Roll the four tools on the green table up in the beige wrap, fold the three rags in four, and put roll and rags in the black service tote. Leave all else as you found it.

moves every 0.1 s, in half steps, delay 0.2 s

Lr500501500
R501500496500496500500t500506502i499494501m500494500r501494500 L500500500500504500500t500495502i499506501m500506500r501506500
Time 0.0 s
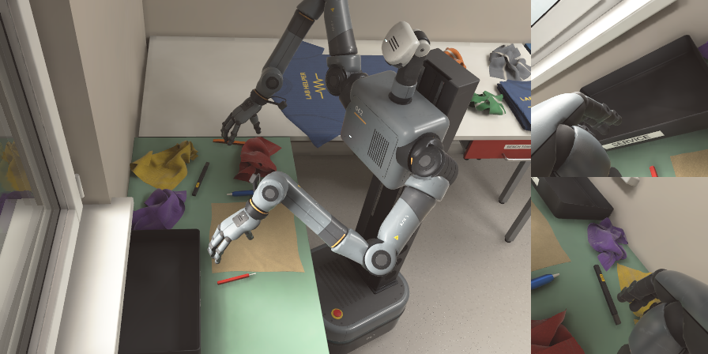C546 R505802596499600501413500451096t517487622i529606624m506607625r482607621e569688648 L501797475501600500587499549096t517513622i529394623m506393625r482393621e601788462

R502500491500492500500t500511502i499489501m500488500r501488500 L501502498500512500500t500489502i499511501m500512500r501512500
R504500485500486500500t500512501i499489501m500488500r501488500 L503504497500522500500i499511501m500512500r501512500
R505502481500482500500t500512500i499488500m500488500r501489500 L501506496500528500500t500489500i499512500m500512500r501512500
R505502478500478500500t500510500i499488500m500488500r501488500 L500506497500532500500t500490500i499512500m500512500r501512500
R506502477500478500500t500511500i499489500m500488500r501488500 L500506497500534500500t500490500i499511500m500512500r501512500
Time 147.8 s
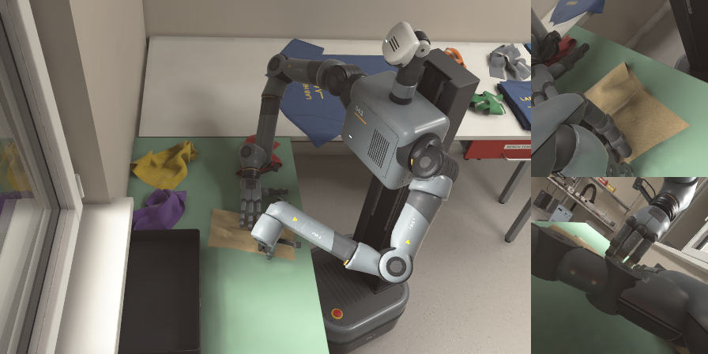C546 R517843536500591459499459409096t624501532i533644596m506653601r478645597e538770653 L531833495499599489490489401006t517465624i524443624m506442624r486441621e610787455

hold
R501500496i500502497 Li501490502
R503498490500502500500 L500510500
R504496483500504500500
R506496479
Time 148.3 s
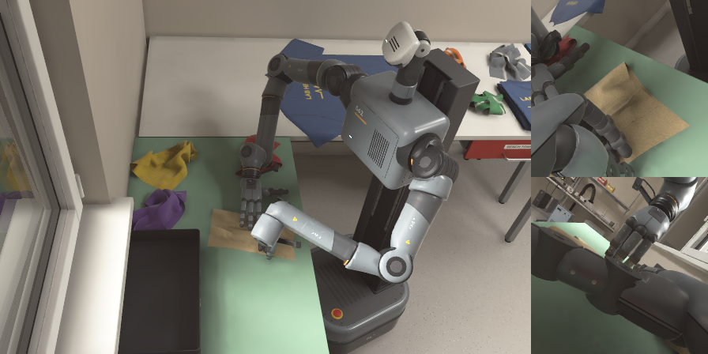C546 R518843536500591458499458409096t624501532i533644595m506653601r478645597e538771653 L531833495499599489490489401006t517465624i524443625m506442624r486441621e610787455

R508496478500504500500 Li501490503
R506498479
R503508487
R499518494
R500518497 L500510500
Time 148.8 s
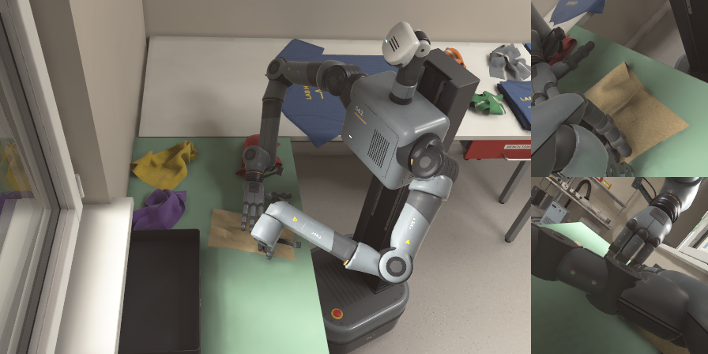C546 R519842531498591458496458409096t624501532i533644595m506653601r478645597e537773651 L531833494499599489490489401007t517465624i524442625m506442624r486441621e610787455

R498510499
R498506499
Li501491502
hold
hold
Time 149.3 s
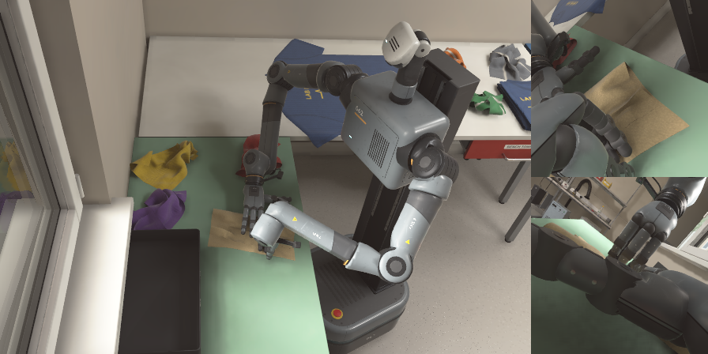C546 R520845530498591458496458409096t624501532i533644595m506653601r478645597e538776650 L531833494499599489490489401007t517465624i525441625m506442624r486441621e610787455

hold
R500504500497502500500
R500508500
R499508502500500500500 Li501492502
R497506500
R498508499 L502508501
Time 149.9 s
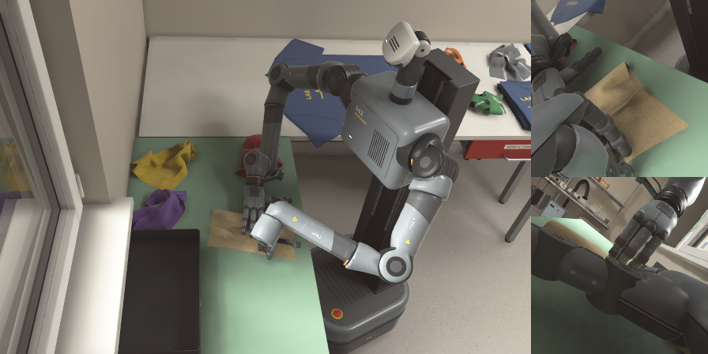C546 R520846530498590457495457410096t624501532i533644595m506653601r478645597e540778650 L531833494499599489490489401007t517465624i525441625m506442624r486441621e610787455

R498508499
R500508500 L500510500
R499508502
R499510502
R500510500500500500500
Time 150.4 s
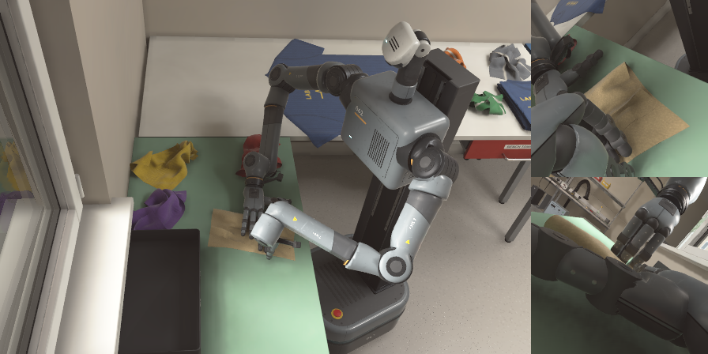C546 R520848530498590457496457410096t624501532i534645594m506653601r478645597e540778650 L531833495499599489490489401007t517465624i525441625m506442624r486441621e610787455

R498500499
Li501493501
hold
hold
hold
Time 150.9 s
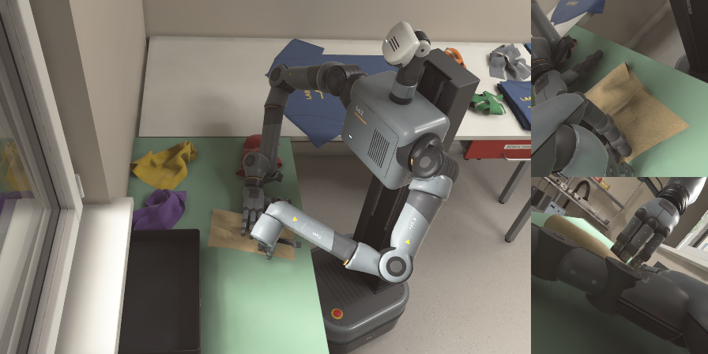C546 R520848530498590457496457410096t624501532i534645594m506653601r478645597e540779650 L531833495499599489490489401007t517465624i525441625m506442624r486441621e610787455

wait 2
R499504502
R499506502
R500508500 Li500494502
L500510500
hold
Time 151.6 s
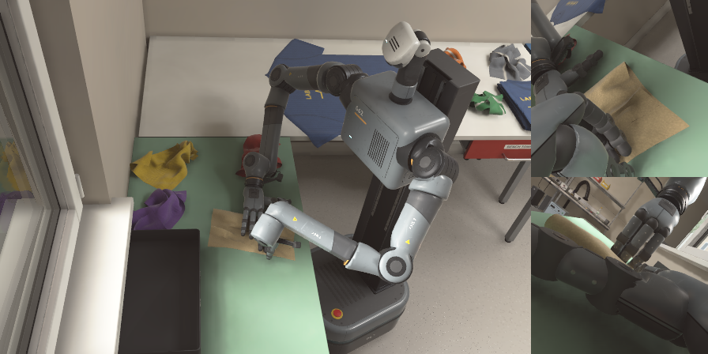C546 R520848530498590457496457410096t624501532i534645593m506653601r478645597e540779650 L531833495499599489490489401007t517465624i525441624m506442624r486441621e610787455

R499508502
Li500494502
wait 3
R499508504
R498508509 Li500494502
R498506512
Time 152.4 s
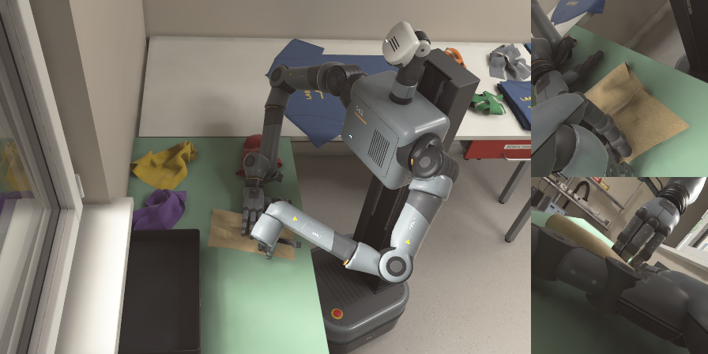C546 R520848530498590457496457410096t624501532i534646592m506653601r478645597e541779650 L531833495499599489490489401007t517465624i525442624m506442624r486441621e610787455

R498508512
R500508510
R500506510
R498508512
R498508512
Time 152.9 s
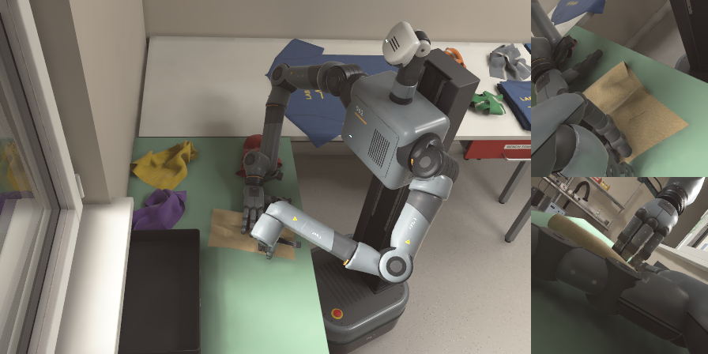C546 R520848532498590457496457410096t624501532i534647591m506653601r478645597e542779651 L531833495499599489490489401007t517465624i524442625m506442624r486441621e610787455

R498508512
R498508512
R497508510
R497508510
R498508512503502500500
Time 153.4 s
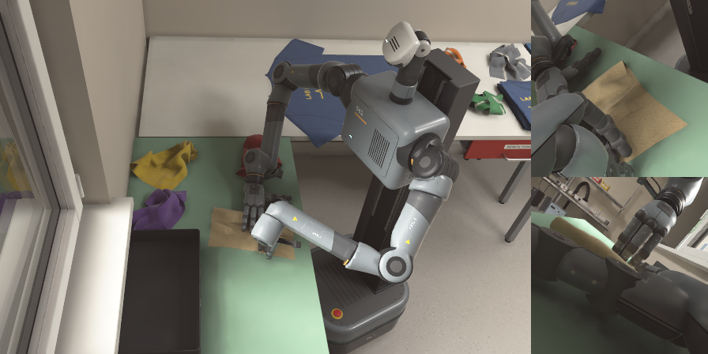C546 R520848535498590456496456410096t624501532i534647591m506653601r478645596e543778653 L531833495499599489490489401007t517465624i524442625m506442624r486441621e610787455

R498508512
R498508512503500500500
R498508512i500500499
R498508512503500500500
R498508512i500501498
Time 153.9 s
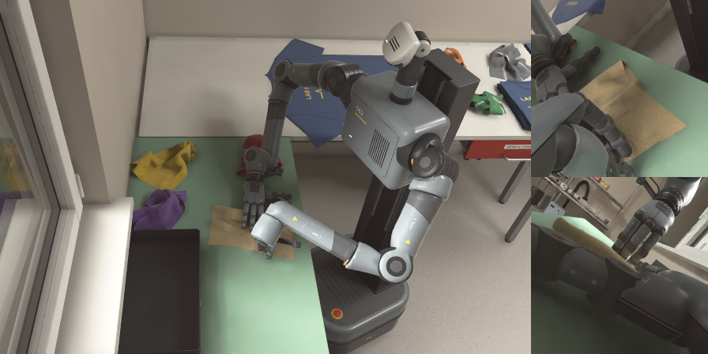C546 R520848537498590457495457410096t624501532i534647591m506653601r478645596e544777655 L531833495499599489490489401007t517465624i524442625m506442624r486441621e610787455

R498508512i500502497
R498508512i500501498
R498508512i500499502
R500508510i500497504
R500508510
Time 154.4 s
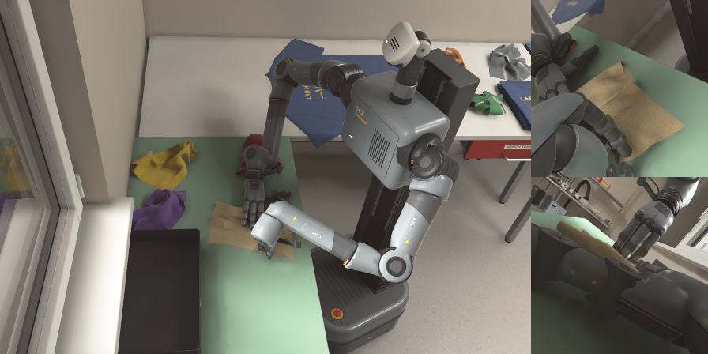C546 R520848540497590457496457410096t624501532i534648589m506654601r478646595e545776656 L531833495499599489490489401007t517465624i524442625m506442624r486441621e610787455

R498508512i500497505
R498508512i499496505
R498508512
R499510514i500498502
R499510514i500501499
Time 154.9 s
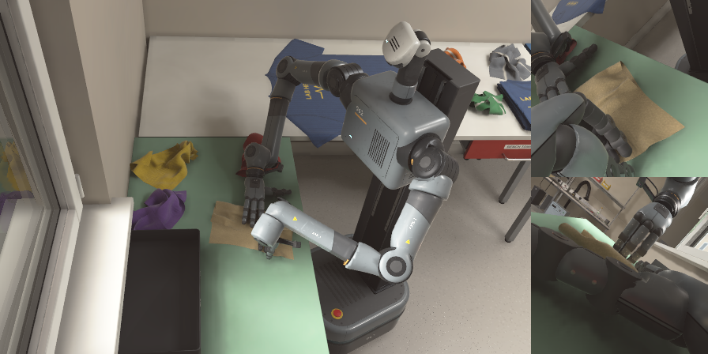C546 R520848542497590457496457410096t624501532i534647591m506654601r478646595e546775658 L531833495499599489490489401007t517465624i524442625m506442624r486441621e610787455

R497510513i500502496
R497510510i500502496
R498508506i500499501
Ri500498503
hold
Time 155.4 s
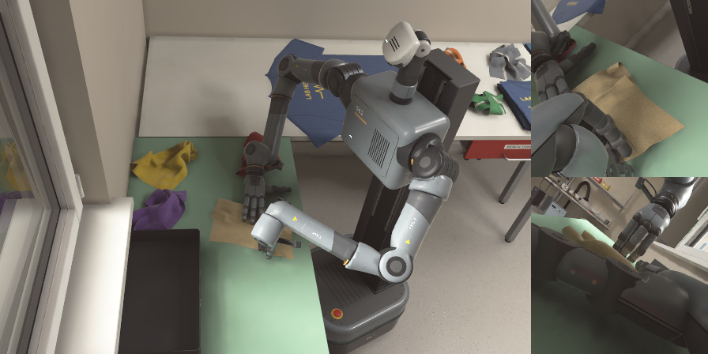C546 R520848545498590457496457410096t624501532i534648589m506654600r478646595e548774659 L531833495499599489490489401007t517465624i524442625m506442624r486441621e610787455

hold
R499508504
R501508508506502499500
R501508511
R501508514503502500500i500499501
R503508515503504500500
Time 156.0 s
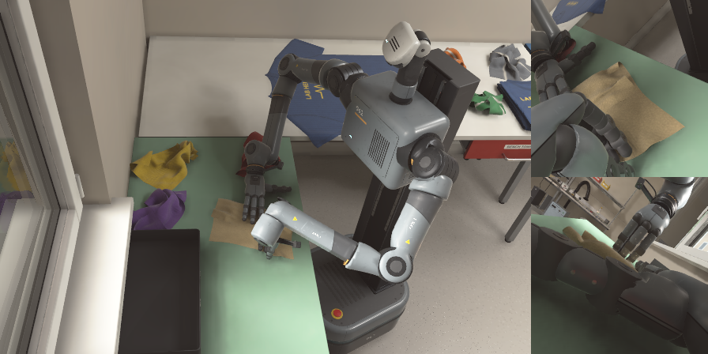C546 R520848546497590458495457410096t624501532i534648590m506654600r478646596e548773660 L531833495499599489490489401007t517465624i524442625m506442624r486441621e610787455

R501508514
R501510514i500501499
R501510514504502498500i500500501
R501510514504504498500i500499502
R503508513i500497504
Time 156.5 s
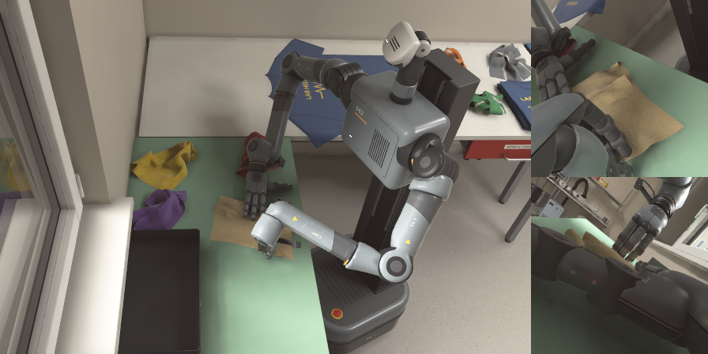C546 R521847548496590457494457410096t624501532i534648590m506654600r478646596e551773662 L531833495499599489490489401007t517465624i524442625m506442624r486441621e610787455

R503506513504504498500i500496505
R501508514i500498502
R501510514i500500501
R501510514503502500500
R501510514503504500500
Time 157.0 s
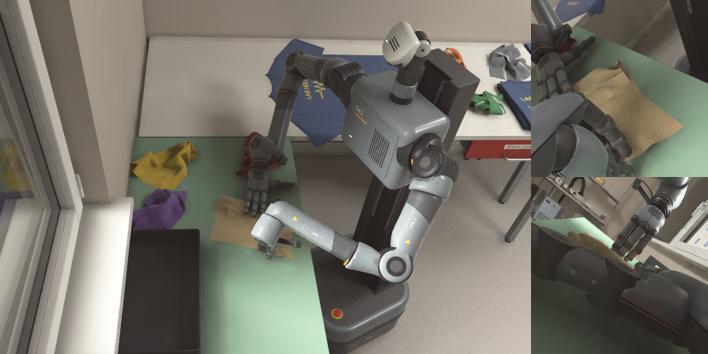C546 R522847552496591458491458410096t624501532i534646592m506655600r478646595e554772664 L531833495499599489490489401007t517465624i524442625m506442624r486441621e610787455

R501508514506504499500i500497504
R501506511i499496505
hold
R499508504i499495507
Ri499492509
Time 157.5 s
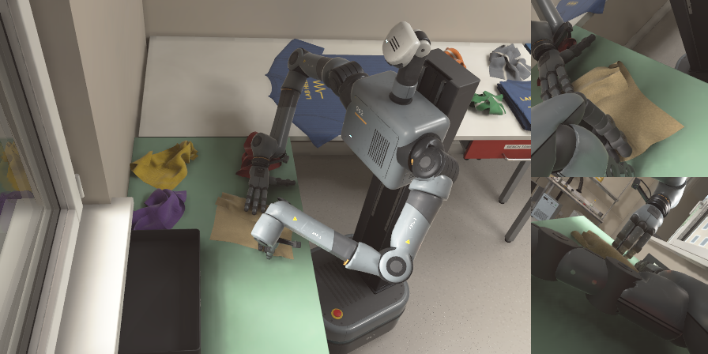C546 R523847555495591458490458410096t624501532i534647592m506656598r478647594e557771666 L531833495499599489490489401007t517465624i524442625m506442624r486441621e610787455

Ri499491510 Li501494501
Ri499492509
Ri499491510
Ri499491510
hold
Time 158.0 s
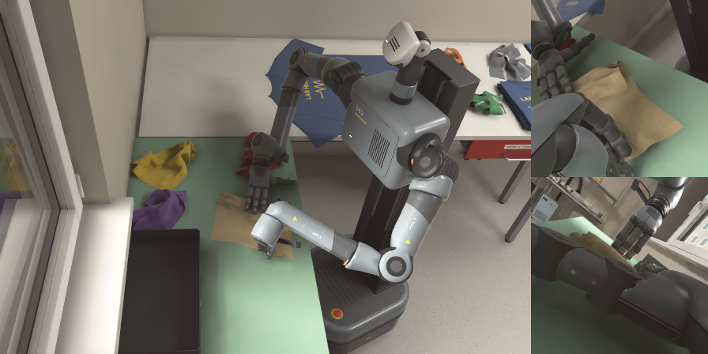C546 R523847555495591458490458410096t624501532i534645593m506655600r478646595e557771666 L531833495499599489490489401007t517465624i525442624m506442624r486441621e610787455

Ri499491510 L498498499
L500490497
L498480493
L499464489i500504499
L494456482502500501500i500505499
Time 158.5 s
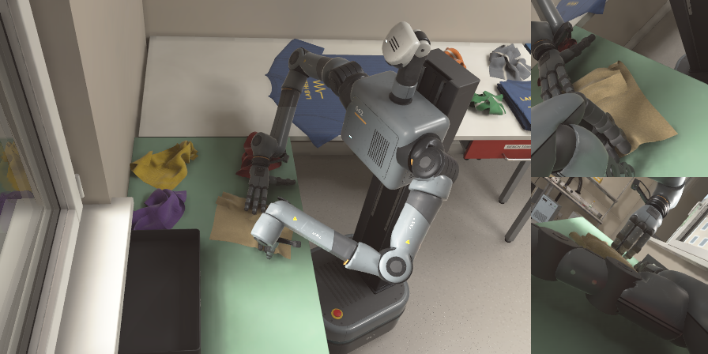C546 R523847555495590458490457410096t624501532i534645594m506654600r478646595e557771666 L531832494499599489490489401009t517465624i525437626m506442624r486441621e610787455

L486460470i500505499
Ri499491510 L482470459503500500500
L478472454504500498500
L478474454
L480472455503500500500
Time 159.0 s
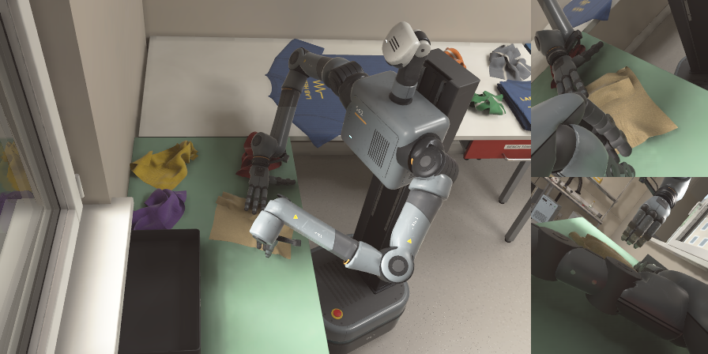C546 R523847555495590458490457410096t624501532i534645594m506654600r478646596e557771666 L530823489499599489490489401007t517465624i525441625m506442624r486441621e609782453

L480474455
L477478453
L477484453503500500500
L475490451
L474492450
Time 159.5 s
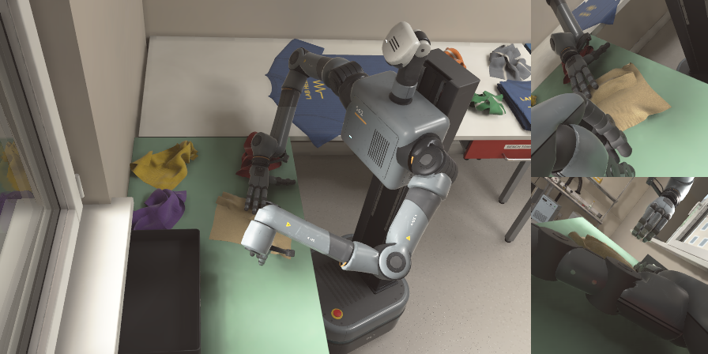C546 R523847555495590457490457410096t624501532i534645594m506654600r478646596e557771666 L524815475499600492490492401007t517465624i525442625m506442624r486441621e604777451

L474494450501500498500
L474494450503500500500
L472494452
L476496454500500500500
L481496466500500500500
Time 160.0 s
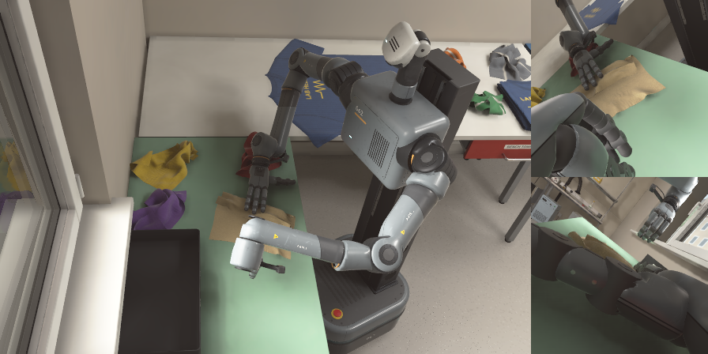C546 R523847555495590457490457410096t624501532i534645594m506654600r478646596e558771666 L517813462500600495490495401007t517465624i525442625m506442624r486441621e597770452

L489498478
L495498491500500500500
hold
hold
hold
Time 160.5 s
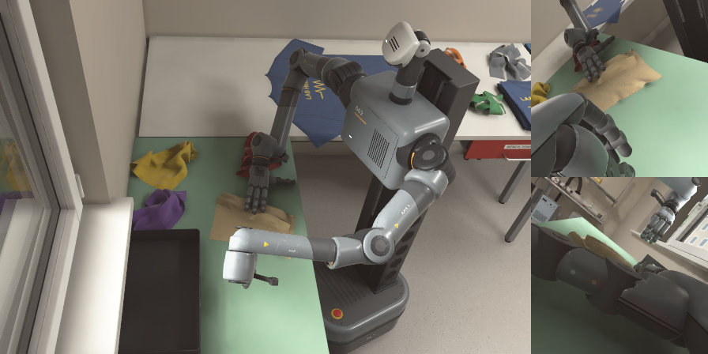C546 R523847555495590457490457410096t624501532i534645594m506654600r478646596e558771666 L513812454500600496490496401007t517465624i525442625m506442624r486441621e591765454

L498502499
R499512502
R500510497506502499500
R499510494
R498508493
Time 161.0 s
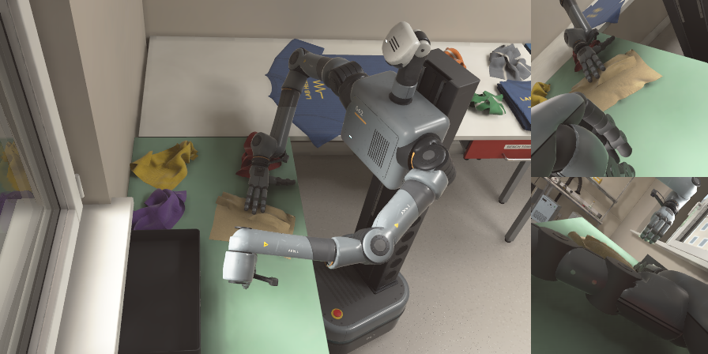C546 R523847555495590457489457410096t624501532i534645594m506654600r478646596e557771666 L513812454500600496490496401007t517465624i525442625m506442624r486441621e591765455

R498508490
R498508490506502499500
R498508490
R498508490
R498508490
